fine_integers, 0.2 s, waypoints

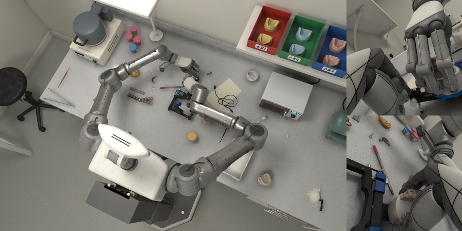R 600 -13 52, 22 -2 -98, 47 88 9, 52, tips 13 16 134, 26 81 135, 7 89 136, -11 85 131. L 684 -10 63, -5 -62 -79, -6 79 -61, 0, tips 22 -47 87, 19 -51 134, 6 -47 80, -11 -43 71. Base. Camera 26 -356 1599, 23 23 -95, 40 -91 -12
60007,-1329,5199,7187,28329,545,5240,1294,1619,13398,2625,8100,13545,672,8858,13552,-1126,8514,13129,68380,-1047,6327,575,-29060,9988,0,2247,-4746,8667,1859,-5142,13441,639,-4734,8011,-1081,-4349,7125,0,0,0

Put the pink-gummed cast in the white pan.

59789,-1266,6225,7007,28345,672,3812,1795,6524,11694,2298,5249,12740,656,7208,13200,-1088,7824,13025,68299,-1109,6257,555,-29181,9870,0,2268,-4760,8649,1778,-5361,13507,640,-4703,8046,-1083,-4348,7117,46,-42,-4
